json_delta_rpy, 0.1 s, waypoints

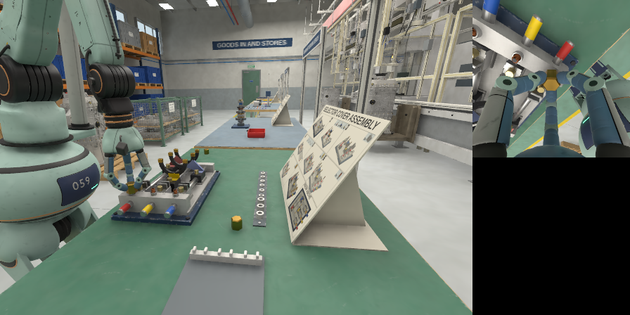R 297 -73 891, 1 1 -100, -100 -6 -1, 18, tips 0 -16 146, 13 10 146, -15 9 146. Base. Camera 646 -556 1120, -14 95 -29, 99 14 -2

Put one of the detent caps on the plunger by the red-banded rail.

{"arm": {"position": {"x": 0.2, "y": -1.4, "z": 1.9}, "rotation": {"roll": 0.0, "pitch": 0.0, "yaw": -11.0}, "grip": 0.02, "thumb": {"thumb_x": 2.0, "thumb_y": 22.3, "thumb_z": -13.1}, "index": {"index_x": -26.0, "index_y": -14.0, "index_z": -18.0}, "middle": {"middle_x": 29.6, "middle_y": -18.8, "middle_z": -22.4}}, "base": {"forward": -0.2, "left": -0.3, "turn_left": 0.0}}
